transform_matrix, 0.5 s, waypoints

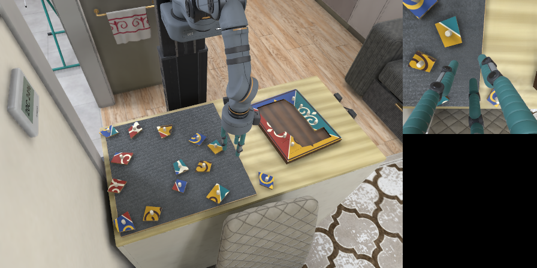R 640 -13 78, 0 1 -100, -69 73 0, 44. Base. Camera 1136 -298 921, -56 19 -81, 31 95 0
matrix: -0.727 -0.686 0.004 0.640 -0.686 0.727 0.007 -0.013 -0.008 0.003 -1.000 0.078; gripper: 0.044
base: 0.000 0.000 0.000

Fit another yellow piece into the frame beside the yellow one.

matrix: -0.500 -0.866 0.000 0.651 -0.866 0.500 0.002 -0.128 -0.002 0.001 -1.000 0.062
